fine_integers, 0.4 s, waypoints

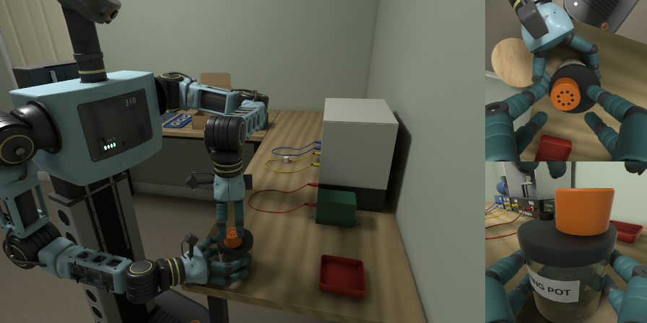R 439 9 840, 51 85 -14, 86 -51 1, 75, tips 19 -45 131, 19 47 132, -19 47 132, -19 -45 132. L 446 -3 946, -1 0 -100, -53 85 1, 46, tips 19 31 131, 19 -31 132, -19 -31 132, -19 31 132. Base. Camera 774 -462 1364, -49 77 -42, 85 52 -4
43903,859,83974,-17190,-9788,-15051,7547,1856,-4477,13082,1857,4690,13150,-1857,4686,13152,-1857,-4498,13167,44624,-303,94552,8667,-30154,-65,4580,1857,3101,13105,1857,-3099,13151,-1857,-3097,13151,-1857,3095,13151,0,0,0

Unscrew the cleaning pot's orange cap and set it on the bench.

43915,879,83990,-17175,-9767,-15056,6076,1856,-376,12082,1857,-1611,10751,-1857,-1514,10752,-1857,1506,10868,44657,-342,91929,8672,-30177,55,770,1857,1785,12860,1857,-1229,12701,-1857,-1228,12701,-1857,1226,12701,4,1,0
